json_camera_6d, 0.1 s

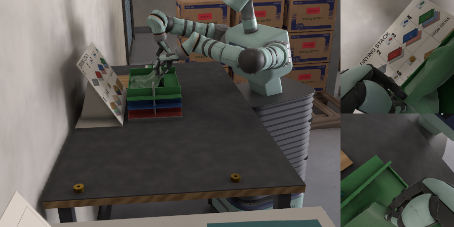R -52 -231 1711, -45 83 32, 89 39 22, 0, tips 17 35 103, 19 48 105, 4 44 103. L -43 -163 1552, -31 88 35, 95 26 17, 0, tips 9 -34 104, 18 -44 105, 1 -45 105. Base. Camera 1444, -3 -92 -39
{"right": {"position": [-0.052, -0.231, 1.711], "rotation": [-0.060, -0.389, 0.919, 0.892, 0.393, 0.224], "gripper": 0.000, "thumb": [0.017, 0.035, 0.103], "index": [0.019, 0.048, 0.105], "middle": [0.004, 0.044, 0.103]}, "left": {"position": [-0.043, -0.163, 1.552], "rotation": [-0.060, -0.389, 0.919, 0.949, 0.263, 0.173], "gripper": 0.000, "thumb": [0.009, -0.034, 0.104], "index": [0.018, -0.044, 0.105], "middle": [0.001, -0.045, 0.105]}, "base": [0.000, 0.000, 0.000]}

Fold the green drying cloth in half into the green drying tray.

{"right": {"position": [-0.040, -0.221, 1.716], "rotation": [-0.060, -0.388, 0.920, 0.911, 0.356, 0.209], "gripper": 0.000, "thumb": [0.017, 0.062, 0.088], "index": [0.016, 0.029, 0.095], "middle": [0.004, 0.037, 0.100]}, "left": {"position": [-0.031, -0.153, 1.557], "rotation": [-0.059, -0.389, 0.919, 0.950, 0.261, 0.171], "gripper": 0.000, "thumb": [0.017, -0.065, 0.087], "index": [0.015, -0.023, 0.094], "middle": [0.004, -0.035, 0.100]}, "base": [0.000, 0.000, 0.000]}
